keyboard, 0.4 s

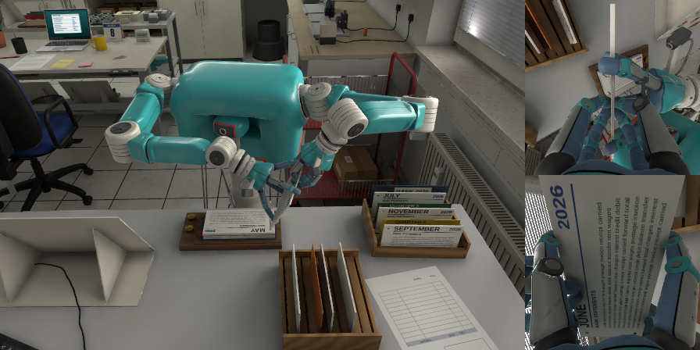R 62 631 813, 85 47 -24, -13 62 77, 126, tips 0 -84 116, 82 0 117, 0 81 118, -86 0 115. L 75 585 808, -48 87 13, -78 -35 -52, 4, tips 0 9 122, 8 0 123, 0 -8 123, -9 0 122. Base. Camera 1583, -1 57 82, 100 2 0

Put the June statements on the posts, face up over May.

R> thumb 0 3 1 index -3 -1 1 middle -1 -3 1 ring 3 -1 1 L> d2 r2 z2 thumb 0 10 5 index 14 -2 7 middle 1 -15 7 ring -13 -2 7
